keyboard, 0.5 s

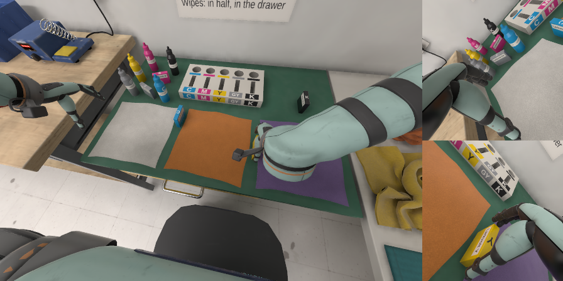R 123 390 186, -1 100 0, 21 0 98, 81, tips 13 -9 104, 18 87 105, 3 87 105. L -350 299 257, 0 100 0, -17 0 -99, 81, tips 13 10 103, 18 -89 104, 3 -90 105. Base. Head 10 48. Camera 1240, -4 89 46, 100 4 0

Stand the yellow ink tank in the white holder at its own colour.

R> f1 x11 thumb 0 7 1 index 0 -6 1 middle 0 -7 0
